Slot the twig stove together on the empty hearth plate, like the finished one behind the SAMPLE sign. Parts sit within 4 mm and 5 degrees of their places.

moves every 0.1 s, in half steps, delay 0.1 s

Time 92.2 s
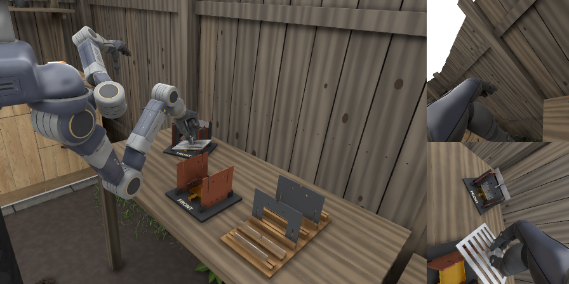C524 R487612504540592494513501599005t515534624i524553626m506556626r490542556l478542551e439621438 L405558576515584552478554419096t515512623i521394624m504394625r487393622l472396602e423568473

R542510463497536491500
R541516465496534493500
R539520466497532494500
R531516474499524496500
R519512482497514497500
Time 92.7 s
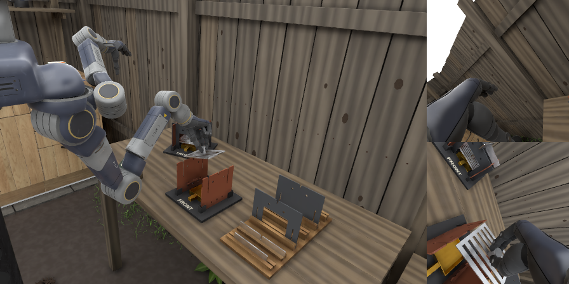C524 R500617493540589478545502589005t515534624i524553626m506555626r490542556l478542551e439623434 L405558576515584552478554419096t515512623i521394624m504394625r487393622l472396602e423568473

R507506490499506499500
hold
hold
hold
hold
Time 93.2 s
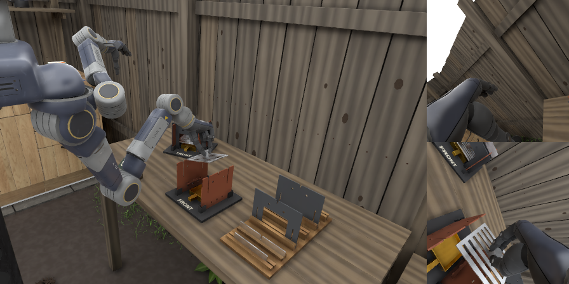C524 R501618492540588476547502588005t515534624i524553626m506556626r490542556l478542551e439623434 L405558576515584552478554419096t515512623i521394624m504394625r487393622l472396602e423568473

R494498503497500497500
R493500507495500494500
R494508505
R496516501
R496530498
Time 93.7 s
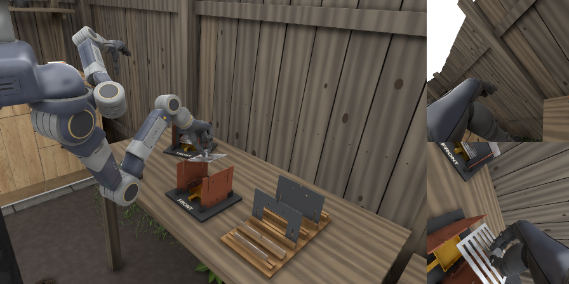C524 R500620493542587474547503588005t515534624i524553626m506556626r490542556l478542551e438624433 L405558576515584552478554419096t515512623i521394624m504394625r487393622l472396602e423568473

R494540500
R494544503
R494544503
R497540500504500504500
R500536494511500509500
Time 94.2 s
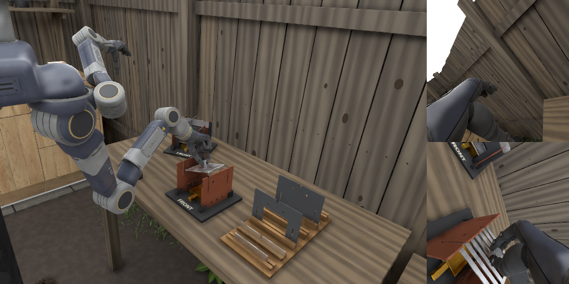C524 R500631494542587474547503588005t515534624i524553626m506556626r490542556l478542551e435626428 L405558576515584552478554419096t515512623i521394624m504394625r487393622l472396602e423568473

R505530490515500513500
R505526490519500518500
R506524492521500519500
R506526492519500518500
R506526492518500516500
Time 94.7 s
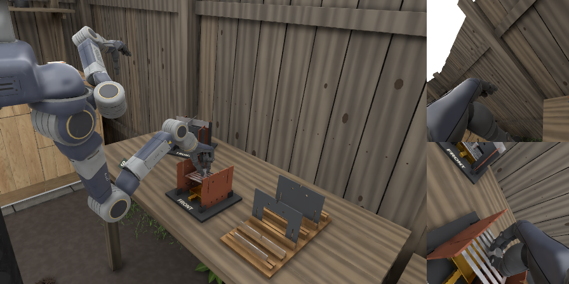C524 R501641492527596490547496588005t515534624i524553626m506556626r490542556l478542551e433629421 L405558576515584552478554419096t515512623i521394624m504394625r487393622l472396602e423568473

R503528492516500515500
R500530494
R499528499503500503500
R499522499
R499514499
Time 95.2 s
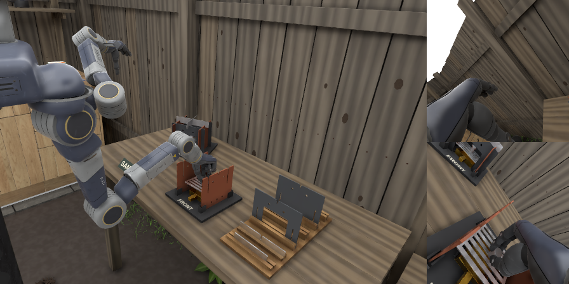C524 R501650492519598498548493588005t515534624i524553626m506556626r490542556l478542551e432630417 L405558576515584552478554419096t515512623i521394624m504394625r487393622l472396602e423568473

R499506499
R497500500
hold
hold
hold
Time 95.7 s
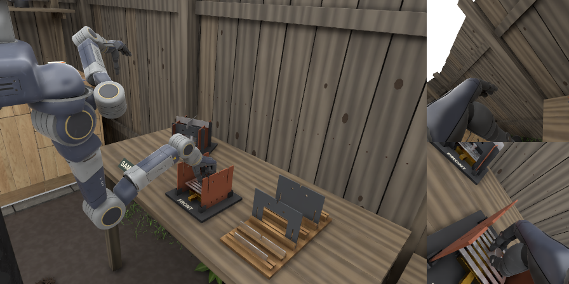C524 R501651492519598498548493588007t515533624i524554626m506556626r490542556l478542551e431630417 L405558576515584552478554419096t515512623i521394624m504394625r487393622l472396602e423568473

R499498499t500506498i499497499m500496498
Rt501500500i500499500m500499500
Rt500499500i500502500m500502500
Rt500498500i500503500m500503500
Rt500497500i500504500m500504500
Rt500492500i500511500m500510500r500499502l500499501
Rt500489500i500515499m500513499r500497503l501497503
Rt500493500r500498506l500499504
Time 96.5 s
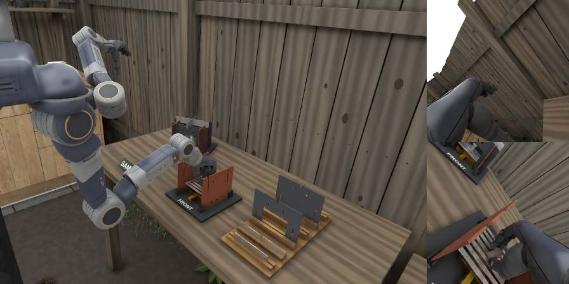C524 R501651492519598498548493588021t515527624i524562626m506564626r490542557l478541551e431630417 L405558576515584552478554419096t515512623i521394624m504394625r487393622l472396602e423568473

Ri499507500m500505500r500499504l500499503
Rr500500503l500499505
Rr500500502
Rr500500502l501500504
Rr500500502l501500502
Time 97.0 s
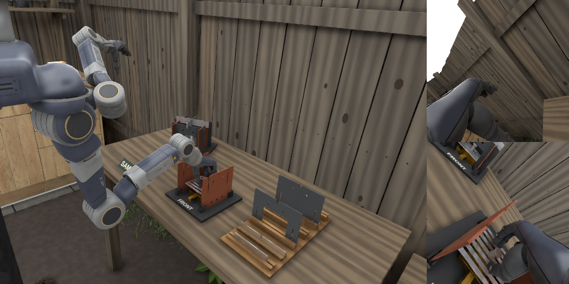C524 R501651492519598497548493588035t515522624i523572626m506571626r490540563l478539558e431630417 L405558576515584552478554419096t515512623i521394624m504394625r487393622l472396602e423568473

Rr500500502
Rr500500502
R499492499
R499482499
R497460500
R497436500
R499420499e517486539
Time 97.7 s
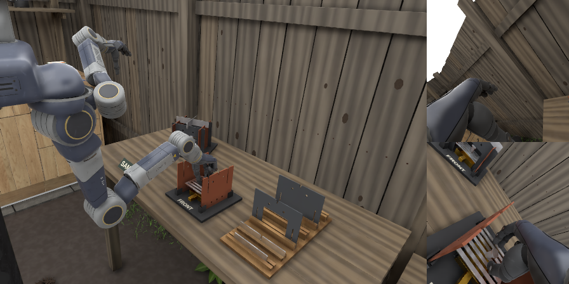C524 R501647492519598497548493588035t515522624i523572626m506571626r490540566l479539560e432630418 L405558576515584552478554419096t515512623i521394624m504394625r487393622l472396602e423568473

R499414499
R499414499501500499500t500505500i500494500m500494500
R503418497502502496500
R513426493505502490500i500494500m500494500
R532434487510504485500t500504500
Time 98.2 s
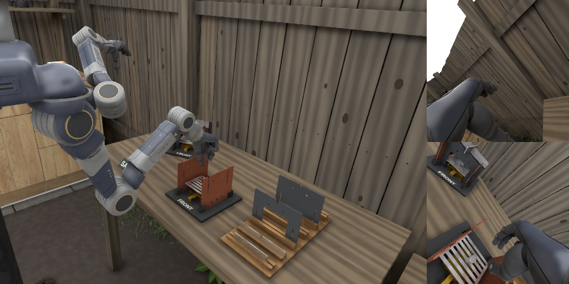C524 R502623491522598499548490587025t515526624i523567626m506566626r490540566l479539560e439625429 L405558576515584552478554419096t515512623i521394624m504394625r487393622l472396602e423568473

R555446479514506479500t500502499i500497499m500498499
R575458474514508476500t500507499i500495499m500496499r500501499l500501499
R588470468512508475500t499500500i500499500m500499500r500501500l500501500
R595480467508510476500t500504499i500498499m500498499r500500499l500500499
R596492468504510477500t500498501i500502500m500502500r500500501l500500501
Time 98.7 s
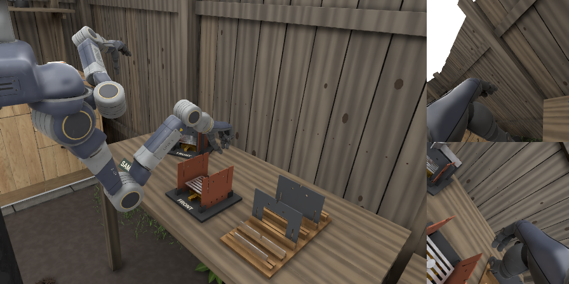C524 R519611486539592507549473583016t515531624i523562625m506562625r490541565l479539559e443624429 L405558576515584552478554419096t515512623i521394624m504394625r487393622l472396602e423568473

R596498471498512480500
R597506470494512484500m500502501r500500501
R597510472489514488500
R597516472483516494500
R596520474479516498500
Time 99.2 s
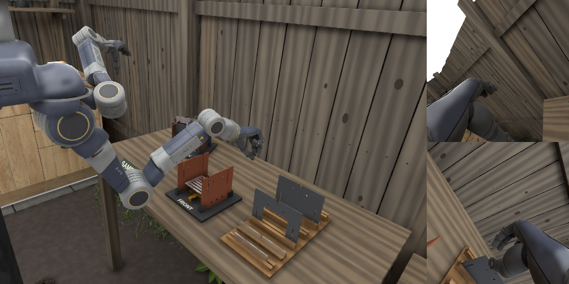C524 R547611478553585499554468578020t515529624i523564625m506564625r490540566l478539560e451620430 L405558576515584552478554419096t515512623i521394624m504394625r487393622l472396602e423568473

R596526474474516502500
R594530475472518505500
R590532479473518506500
R580532483473518506500
R560528485477514505500
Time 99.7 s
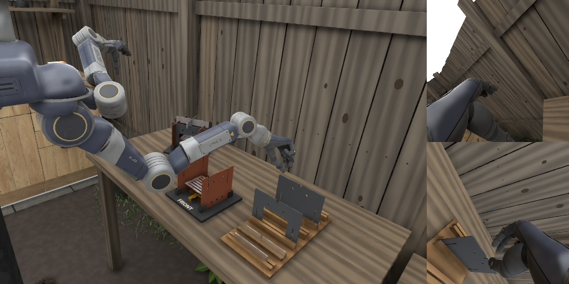C524 R573619470548583471566487574020t515529624i523564625m506564625r490540566l478539560e467607435 L405558576515584552478554419096t515512623i521394624m504394625r487393622l472396602e423568473

R537520490486508502500
R517510492493504501500
R503502497
hold
hold
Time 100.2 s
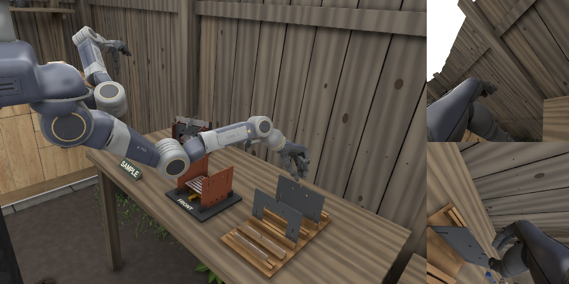C524 R583624467543580458572498569020t515529624i523564625m506564625r490540566l478539560e475597436 L405558576515584552478554419096t515512623i521394624m504394625r487393622l472396602e423568473

hold
hold
hold
R496496501
hold
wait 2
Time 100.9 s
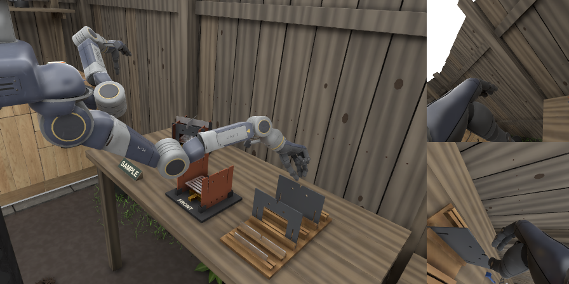C524 R583624468543580458572498570020t515529624i523564625m506564625r490540566l478539560e475597436 L405558576515584552478554419096t515512623i521394624m504394625r487393622l472396602e423568473

R499506496499500501500
R500516494
R503530492500500503500
R505542490
R505542490
R502536493t500505500i500497500m500496500
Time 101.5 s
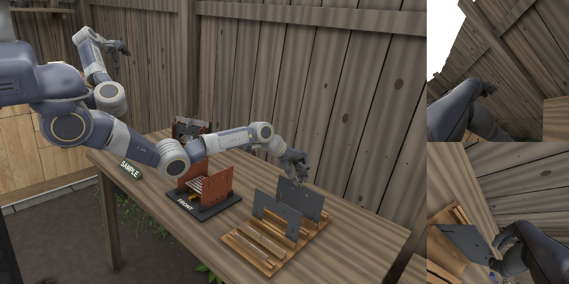C524 R584630466542580457572500569020t515529624i523564625m506564625r490540566l478539560e476597435 L405558576515584552478554419096t515512623i521394624m504394625r487393622l472396602e423568473

R502526496t500506500i500496500m500495500
R500518497t500506500m500495500
R497506497t500505500i500496500m500495500
Rt500505500i500496500m500495500
Rt500505500i500496500m500494500
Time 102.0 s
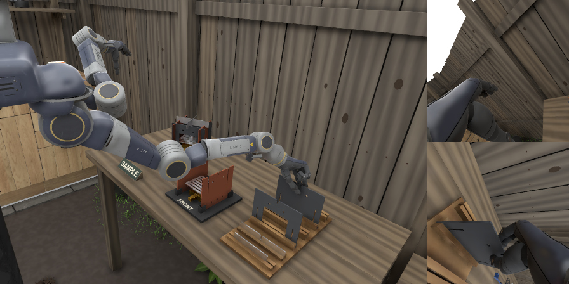C524 R585637465542580457572500570007t515536625i524559625m506557626r490540566l478539560e476598433 L405558576515584552478554419096t515512623i521394624m504394625r487393622l472396602e423568473

R497498500t500505500i500496500m500494500
Ri500496501m500499500
Rt500500499i500496500m500500499
Rt500506498i500499499m500496498
Rt501514495i499496497m499491496r500500498l500500498
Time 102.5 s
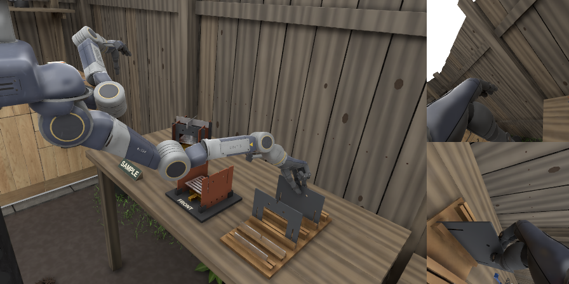C524 R585637465542580457572500570001t515538625i524554626m507554626r490540566l478539560e477598433 L405558576515584552478554419096t515512623i521394624m504394625r487393622l472396602e423568473

Rt502521492i498493496m499489495r500500497l501500497
Rt502523491i498491496m499488494r500500497
R497496497r500500497l501501497
Rr500500497
R496498498r500500497l500500498
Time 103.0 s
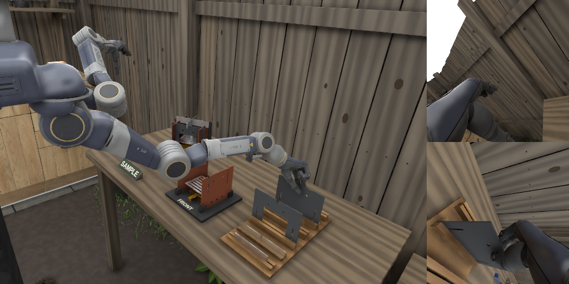C524 R586637465542580457572500570000t515541625i524554625m509553625r490540562l479540556e477598433 L405558576515584552478554419096t515512623i521394624m504394625r487393622l472396602e423568473

Rr500500497l500500498
hold
R496498501497500500500t502522491r500501497l500501498
hold
Rl500501498
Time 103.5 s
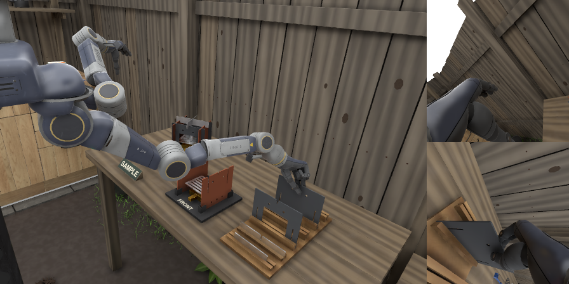C524 R585637465542580457572500570000t515541625i524554625m509553625r490540558l479540553e477598433 L405558576515584552478554419096t515512623i521394624m504394625r487393622l472396602e423568473

hold
Rr499501499
R494492500
R494484500
R497468500t503522491r500502499l500500499
R497450500
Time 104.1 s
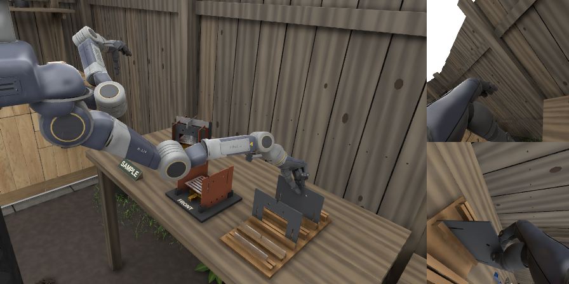C524 R585637465541580456572501570000t516541625i524554625m509553626r490542556l478542551e477598434 L405558576515584552478554419096t515512623i521394624m504394625r487393622l472396602e423568473

R497446500
R494452500t501521491m496487493
R494468500
R496484501
Rm499489495
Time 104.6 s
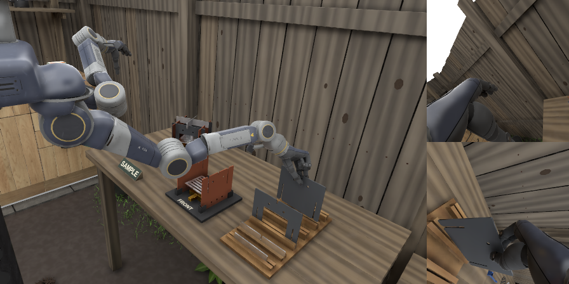C524 R585627465542580456572501570000t517541625i524554625m506552626r490544556l478542551e477596435 L405558576515584552478554419096t515512623i521394624m504394625r487393622l472396602e423568473

hold
hold
hold
Rt499521491m501491495
R494492500
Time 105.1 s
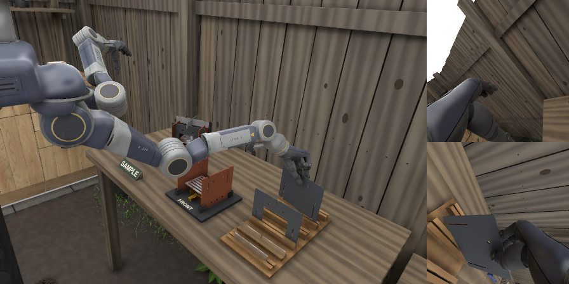C524 R585627465542580456572501570000t517541625i524555625m504551626r490544556l478542551e477596435 L405558576515584552478554419096t515512623i521394624m504394625r487393622l472396602e423568473

hold
R494492500
hold
Rt498521491
R493492501
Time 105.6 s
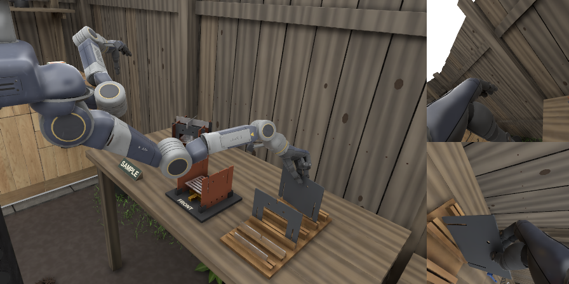C524 R585627465542580456572501570000t517541625i524555625m505552626r490544556l478542551e477596435 L405558576515584552478554419096t515512623i521394624m504394625r487393622l472396602e423568473

R486488505
R476480509
R457466518t497521491e475516517
R438454527
R425444531
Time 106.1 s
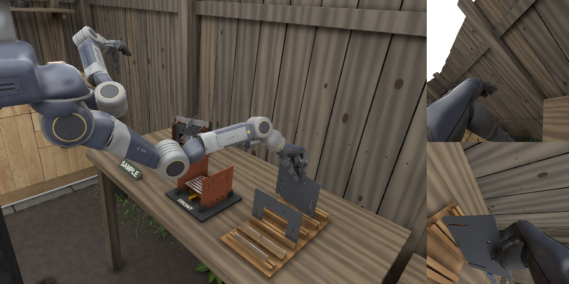C524 R581624467542580457572500570000t517541625i524555625m505552626r490544556l478542551e474599436 L405558576515584552478554419096t515512623i521394624m504394625r487393622l472396602e423568473

R420438534
R417436537
R417438537500500500500t496521491
R417440537500498500500
R414444536
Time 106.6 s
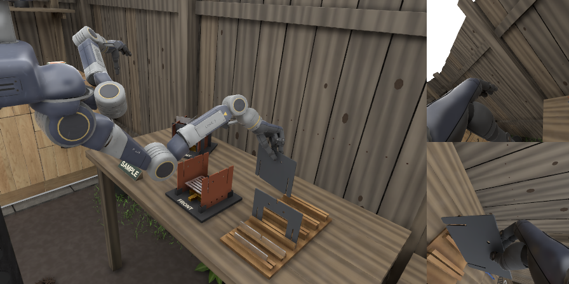C524 R560609476542580457572500570000t517541625i524555625m505552626r490544556l478542551e465604442 L405558576515584552478554419096t515512623i521394624m504394625r487393622l472396602e423568473

R411448539499494501500
R409452541499490501500
R407460540499490501500
R405470542497490503500
R402484542497488503500
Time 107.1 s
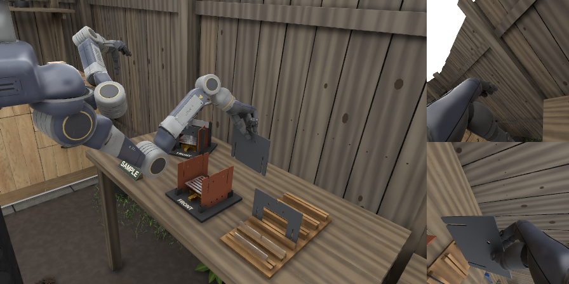C524 R537597487545580460567500574000t517541625i524555625m505552626r490544556l478542551e457605447 L405558576515584552478554419096t515512623i521394624m504394625r487393622l472396602e423568473

R404494540499488501500t495521491i497490496m500490494
R412506538499490501500e459514508
R425514531500492503500e462514506
R448516521500494503500
R470510512
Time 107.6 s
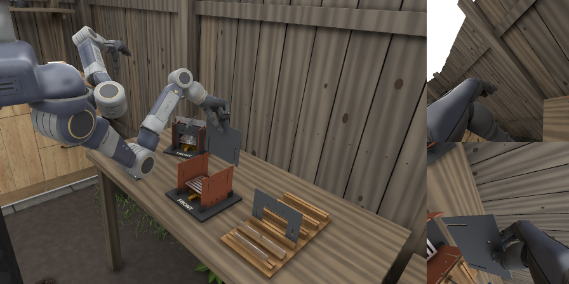C524 R514598498547580463559502581000t516541625i523555625m506552626r490544556l478542551e447609450 L405558576515584552478554419096t515512623i521394624m504394625r487393622l472396602e423568473

R486502505
hold
hold
hold
Rt494520491m499491495
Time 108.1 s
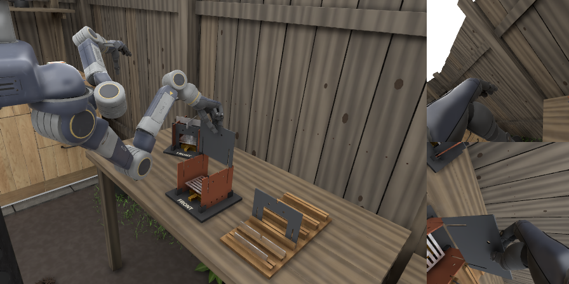C524 R510600500547580463558503582000t516541625i523555625m507552626r490544556l478542551e445610450 L405558576515584552478554419096t515512623i521394624m504394625r487393622l472396602e423568473

hold
R499498499
hold
hold
hold
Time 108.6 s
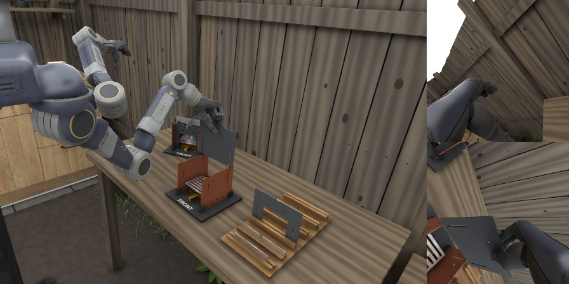C524 R510600500547580464558503582000t515541624i523555625m507553626r490544556l478542551e445610449 L405558576515584552478554419096t515512623i521394624m504394625r487393622l472396602e423568473

R500494500501504499500
R501496501503508497500
R499504501
R497514500500502497500
R497526497
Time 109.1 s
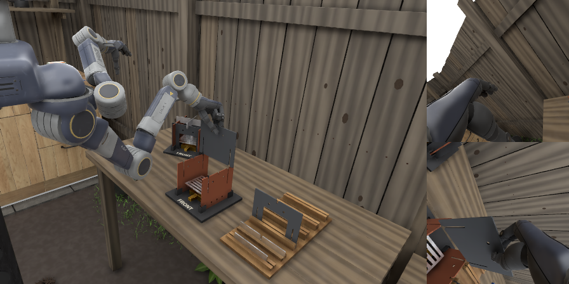C524 R511601500547580463561501579000t514541624i523555625m507553626r490544556l478542551e444611449 L405558576515584552478554419096t515512623i521394624m504394625r487393622l472396602e423568473

R497536497
R496550498
R497558500t497519491m499488494
R497554500
R499544499
